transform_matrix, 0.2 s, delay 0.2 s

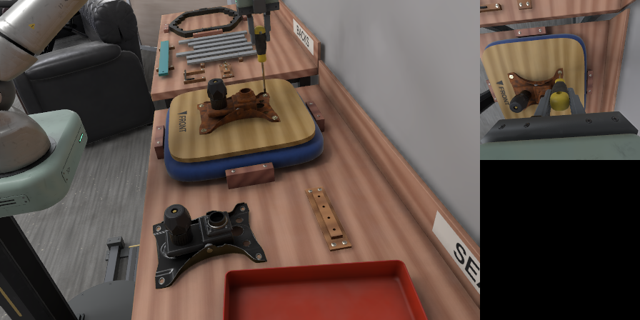R 650 308 263, 0 0 -100, 100 0 0, 31. Base. Camera 492 -770 624, 4 81 -58, 99 -13 -11
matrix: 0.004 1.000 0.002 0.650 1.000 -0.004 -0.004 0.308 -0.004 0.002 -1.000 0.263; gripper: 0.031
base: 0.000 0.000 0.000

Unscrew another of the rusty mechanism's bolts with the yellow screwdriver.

matrix: 0.812 0.584 0.001 0.649 0.584 -0.812 -0.004 0.308 -0.001 0.003 -1.000 0.263; gripper: 0.021
